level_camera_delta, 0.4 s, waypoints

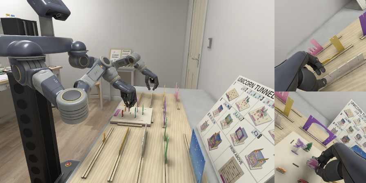R -38 307 770, 6 100 -1, 99 -6 -15, 0, tips 14 40 124, 23 53 125, 6 53 125, -10 43 56, -22 42 51. L 103 305 1079, 6 100 -1, -99 6 14, 13, tips 14 -33 125, 24 -60 125, 7 -61 126, -10 -40 66, -21 -39 60. Base. Camera 1197, 0 29 96, 100 -1 0

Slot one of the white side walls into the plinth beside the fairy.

R504513544501500500500t501511496i499495498m500496498r500500500l501499501 L507506509500500500499t500500500i500500500m500500500r500500500l500500500 B500500500
